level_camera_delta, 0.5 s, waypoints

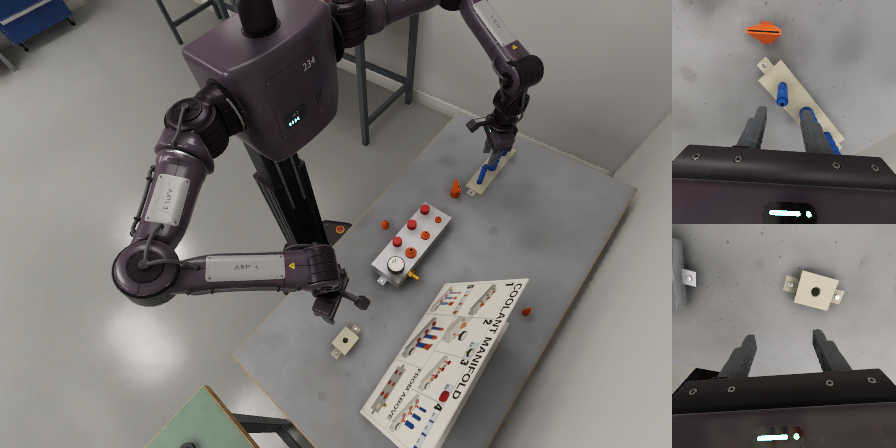R -106 875 277, 0 100 0, -38 0 -92, 68. L 374 850 725, 0 100 0, -6 0 100, 41. Base. Camera 1848, -10 85 51, 99 12 0

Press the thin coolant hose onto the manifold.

R499500500 L499514498500500500500
